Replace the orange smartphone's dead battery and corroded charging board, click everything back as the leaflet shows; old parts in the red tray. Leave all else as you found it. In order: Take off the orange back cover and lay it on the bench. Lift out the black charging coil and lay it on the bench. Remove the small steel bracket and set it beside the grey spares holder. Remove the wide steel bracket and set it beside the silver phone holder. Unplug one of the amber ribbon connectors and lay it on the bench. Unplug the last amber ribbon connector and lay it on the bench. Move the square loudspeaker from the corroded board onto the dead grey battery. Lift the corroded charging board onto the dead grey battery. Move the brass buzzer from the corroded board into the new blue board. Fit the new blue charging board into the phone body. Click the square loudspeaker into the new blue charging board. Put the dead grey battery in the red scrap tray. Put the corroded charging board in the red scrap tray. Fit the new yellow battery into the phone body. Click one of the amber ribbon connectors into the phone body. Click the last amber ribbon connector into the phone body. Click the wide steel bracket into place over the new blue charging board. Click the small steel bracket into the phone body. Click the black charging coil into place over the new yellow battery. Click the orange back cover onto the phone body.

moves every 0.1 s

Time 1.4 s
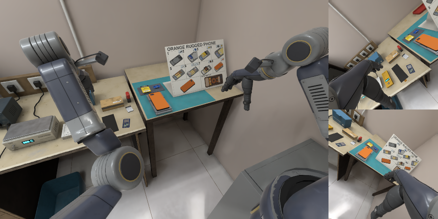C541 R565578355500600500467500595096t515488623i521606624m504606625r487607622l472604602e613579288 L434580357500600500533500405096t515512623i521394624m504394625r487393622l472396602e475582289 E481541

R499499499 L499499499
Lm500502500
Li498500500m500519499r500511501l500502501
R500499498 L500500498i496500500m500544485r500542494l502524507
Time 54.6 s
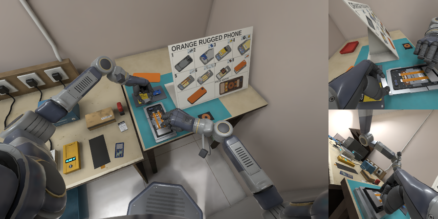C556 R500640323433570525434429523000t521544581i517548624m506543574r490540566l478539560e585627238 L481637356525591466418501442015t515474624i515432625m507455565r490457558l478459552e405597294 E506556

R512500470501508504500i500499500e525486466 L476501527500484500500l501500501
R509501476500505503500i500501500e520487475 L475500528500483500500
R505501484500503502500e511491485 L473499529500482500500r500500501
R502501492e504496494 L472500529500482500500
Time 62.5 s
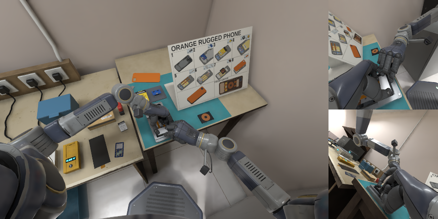C556 R503644314432566531440425528000t521544580i517547624m506543574r490540566l478539560e596621230 L501643319516591461407501463025t516480625i515425626m507456575r490460566l479461560e405605287 E506556

Ri499504501 Lt499495499i500506499m500500499r500500499l500500499
Ri499503501 Lt500490498i501510498m500500497r500500497l500500497
Ri499504501 Lt500487497i501513497l501500497
Ri499503501 Lt500484497i501516497m500500497r500500497
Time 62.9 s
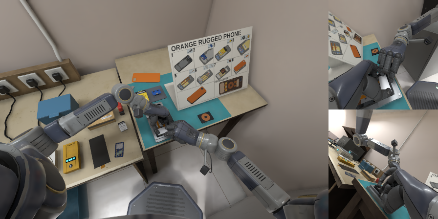C556 R503644314432566531440425528000t521544580i517548624m506543574r490540566l478539560e596621230 L501643319516591461407501463024t516480625i515425625m507456572r490460564l479461557e405605287 E506556

Lm500500497r500500497l501499498
Ri499504501 L499501500m500500497l501500498
Ri499503501 Li502516497m500500497r500500497l500500498
Lm500500497r500500497l500500498
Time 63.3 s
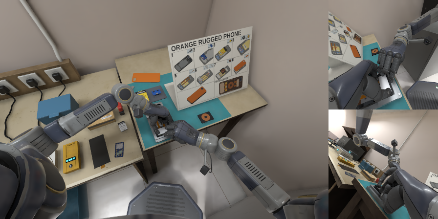C556 R503644314432566531440425528000t521544580i517548624m506543574r490540566l478539560e596621230 L501643319516591461407501463024t516480625i515425626m507456569r490460561l479460555e405605287 E506556

R499504503
Lm500500497r500499497l500499498
Ri499502501
Lt500483496i501518496m500500497l500499498
Lt501478494i502523494m500499498r499499499
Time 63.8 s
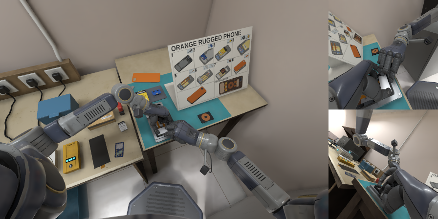C556 R503644314432566531440425528000t521544580i517547624m506543574r490540566l478539560e596621230 L501643319516591461407501463024t516480625i515425626m507456565r490459557l479459552e405605287 E506556

Ri499503501 L500500500t501477494m500499498l500499499
Ri499504501 L500499500i503524494r500499499
L499498500r500499499
Ri499505501 L499497500t501478495i503522495
L500496500
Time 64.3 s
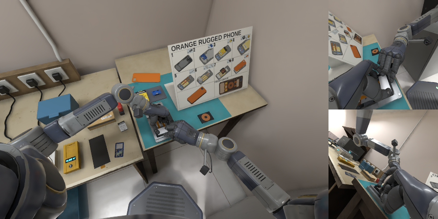C556 R503644314432566531440425528000t521544580i517546624m506543574r490540566l478539560e596621230 L501643319516591461407501463025t516480625i516426626m507455563r490458556l478458551e405605287 E506556

L500497500
Ri499506502 Lt500485497i500515497r500499499l500500499
L499498500t500490498i500511498
Ri499507502 L499498500
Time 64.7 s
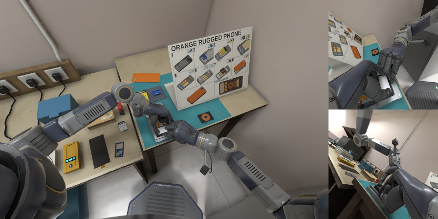C556 R503644314432566531440425528000t521544580i517547624m506543574r490540566l478539560e596621230 L501642319516591461407500463025t515480625i515426626m507455563r490457556l478458551e405604287 E506556

L499498500
Ri498507502 L500498500
L500498500
hold
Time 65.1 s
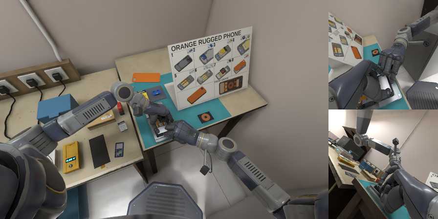C556 R503644314432566531440425528000t521544580i517547624m506543574r490540566l478539560e596621230 L501641319516591461407500463025t515480625i515426626m507455563r490457555l478458550e405604288 E506556

hold
hold
hold
Ri498507502 L499501500
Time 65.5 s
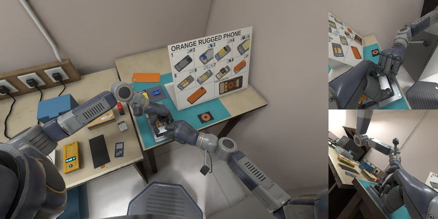C556 R503644314432566531440425528000t521544580i517547624m506543574r490540566l478539560e596621230 L501641319516591461407500463025t515480625i515426626m507455563r490457555l478458550e404604288 E506556

hold
L499501501
hold
L499500500
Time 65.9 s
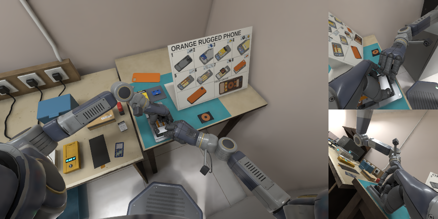C556 R503644314432566531440425528000t521544580i517547624m506543574r490540566l478539560e596621230 L501641320516591461407500463025t515480624i515426626m507455563r490457555l478458550e405604288 E506556

Ri498508502
hold
hold
hold
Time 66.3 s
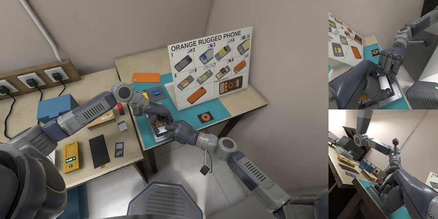C556 R503644314432566531440425528000t521544580i517547624m506543574r490540566l478539560e596621230 L501641320516591461407501463025t515480624i515426626m507455563r490457555l478458550e404604288 E506556

hold
L495494504
L490489507t501491498i501509498
Ri498509502 L490492506500495500500t500492499i500508499r500500501l501500501
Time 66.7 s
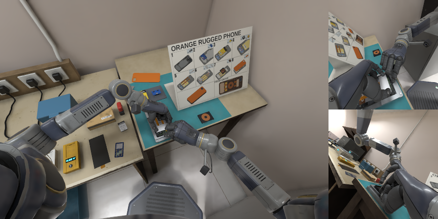C556 R503645314432566531440425528000t521544580i517547624m506543574r490540566l478539560e596621230 L499639321516591461407501463025t515480624i515426626m507455563r490457555l478458550e404603288 E506556

R499503503 L492497505500489500500t500493499i500507499m500500501
R500498500 L493499504500485500500t500493499e490503484
R502493499i498510502 L492499504500482500500t500494499i501506499m500500502r500500501l500500501e490503481
R501490503500498499500i498509502 L491499504500481500500r500501502l500501501e491504479
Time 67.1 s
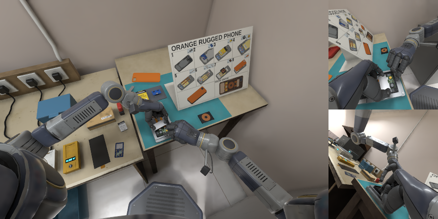C556 R504643313433567532440426529000t521544580i517551625m506543574r490540566l478539560e597620229 L496638323524591465417500444025t515481624i515426626m507455564r490457556l478458551e400604281 E506556

R500490510499496498500i499500500 L490499504500481500500m500500502l500501502e493505479
R499494524499493496500i501497499e500502536 L488499506500482500500e494506480
R498499536499490495500i501496499e492505548 L488500507500482500500m500501501e496506480
R497500537498490496500 L488500507500482500500t500495499i500505499r500500501
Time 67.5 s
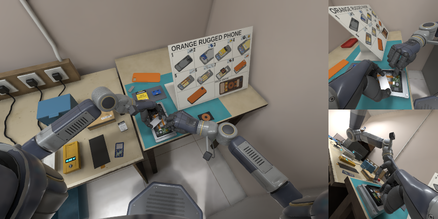C556 R504641323433571523433429523000t521544580i517549625m506543574r490540566l478539560e597620244 L491638326533590473437501423025t515481624i515426626m507455566r490458558l478459553e397606272 E506556

R497500532499492496500 L488500507500482500500m500501501
R497499523500495497500 L487499507501482500500
R498499515500497499500 L487499506501482501500
R500498507 L488500506500481501500
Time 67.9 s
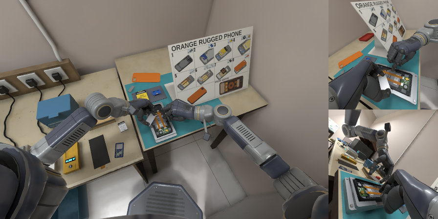C556 R503641334435574515428433518000t521544580i517548625m506543574r490540566l478539560e596617259 L486638330539591484460501408025t515481624i515426625m507456567r490458559l478459553e398610262 E506556

L488500507500481500500
R500500499 L488500507500482500500
R500500499500500499500 L488500507500482500500
R500500499 L489500506500482500500
